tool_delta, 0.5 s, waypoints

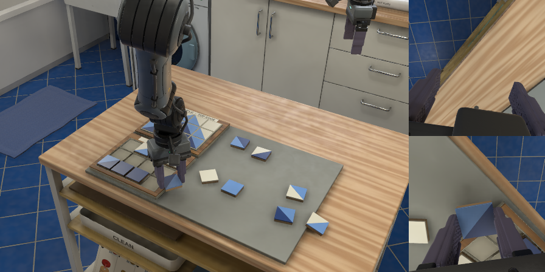R -84 782 888, 0 100 1, -92 1 -39, 44. L 442 596 1292, 0 100 0, -4 0 -100, 94. Base. Camera 849, 0 59 81, 100 0 0

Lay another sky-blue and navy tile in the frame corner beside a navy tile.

R451534509500500431495 L500500500 B500500500
